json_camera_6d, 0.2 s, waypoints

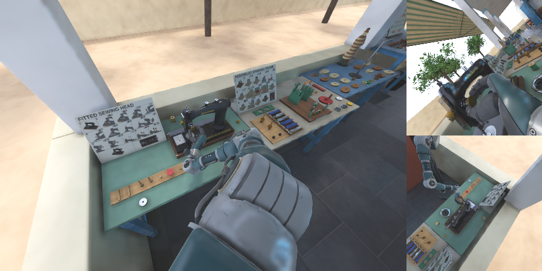R -57 -37 824, -44 -69 57, 87 -49 9, 22, tips 15 26 125, 24 64 125, 7 62 126, -10 40 66, -21 40 59. Base. Head -57 50. Camera 797, 0 -64 -77
{"arm": {"position": [-0.057, -0.037, 0.824], "rotation": [-0.220, -0.537, -0.814, 0.868, -0.488, 0.087], "gripper": 0.022, "thumb": [0.015, 0.026, 0.125], "index": [0.024, 0.064, 0.125], "middle": [0.007, 0.062, 0.126], "ring": [-0.010, 0.040, 0.066], "little": [-0.021, 0.040, 0.059]}, "base": [0.000, 0.000, 0.000], "head": [-0.990, 0.875]}

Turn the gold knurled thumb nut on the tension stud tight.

{"arm": {"position": [-0.055, -0.036, 0.824], "rotation": [0.220, -0.707, -0.672, 0.867, -0.173, 0.467], "gripper": 0.020, "thumb": [0.015, 0.025, 0.125], "index": [0.024, 0.060, 0.125], "middle": [0.007, 0.062, 0.125], "ring": [-0.010, 0.040, 0.066], "little": [-0.021, 0.040, 0.059]}, "base": [0.000, 0.000, 0.000], "head": [-0.990, 0.875]}
